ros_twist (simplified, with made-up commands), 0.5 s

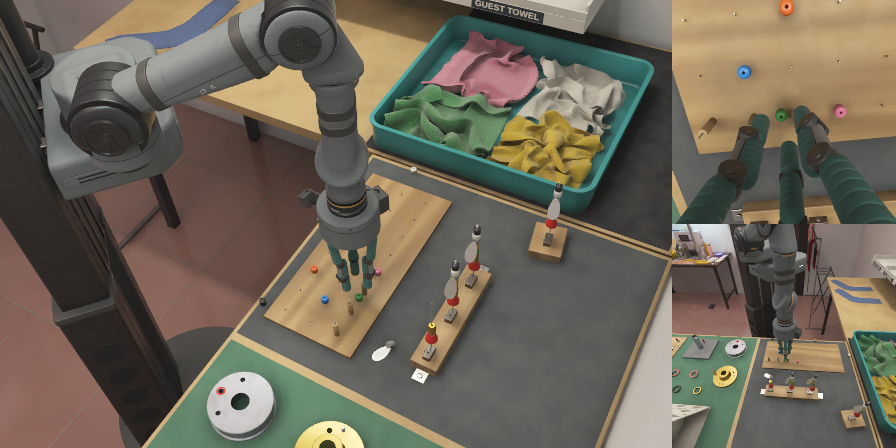R 376 -237 868, 0 0 -100, 22 97 0, 28. Base. Camera 185 -996 1908, 14 64 -75, 95 -31 -9

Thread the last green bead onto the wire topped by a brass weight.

twist: {linear: {x: -0.005, y: -0.001, z: -0.015}, angular: {x: 0.00, y: 0.00, z: 0.00}}
gripper: {position: 0.028}
cmd_vel: {linear: {x: 0.000, y: 0.000}, angular: {z: 0.000}}
